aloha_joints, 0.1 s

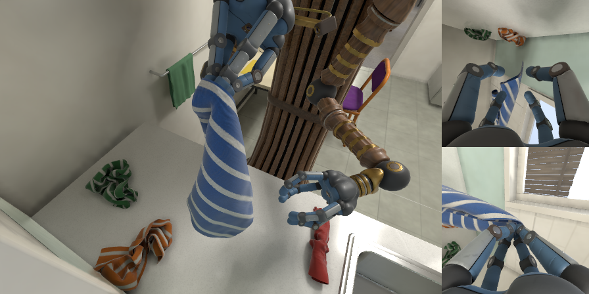R joints -5 41 -36 126 -11 -105 72, 709 72 1514, 88 14 -45, 43 -62 66, 0, tips 0 -11 181, 9 3 183, -4 9 183, -11 -5 181. L joints 84 -21 -40 115 63 -90 -118, 592 226 1135, 74 -63 -24, 24 57 -79, 70, tips 0 44 179, 44 0 179, 0 -45 179, -45 0 179. Torso joints 636. Camera 936 250 1701, -53 -40 -75, -61 79 0
[1.461, -0.371, -0.704, 2.002, 1.093, -1.568, -2.054, 0.36, 0.000, 0.044, 0.179, 0.044, 0.000, 0.179, 0.000, -0.045, 0.179, -0.045, 0.000, 0.179, -0.094, 0.708, -0.631, 2.202, -0.190, -1.838, 1.250, 0.00, 0.000, -0.011, 0.181, 0.009, 0.003, 0.183, -0.004, 0.009, 0.183, -0.011, -0.005, 0.181, 0.636]

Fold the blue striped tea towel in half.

[1.455, -0.375, -0.695, 1.980, 1.139, -1.561, -2.129, 0.36, 0.000, 0.045, 0.179, 0.045, 0.000, 0.179, 0.000, -0.045, 0.179, -0.044, 0.000, 0.179, -0.144, 0.703, -0.589, 2.190, -0.232, -1.828, 1.381, 0.00, 0.000, 0.015, 0.165, -0.029, 0.000, 0.158, 0.000, -0.030, 0.158, 0.024, 0.000, 0.157, 0.636]
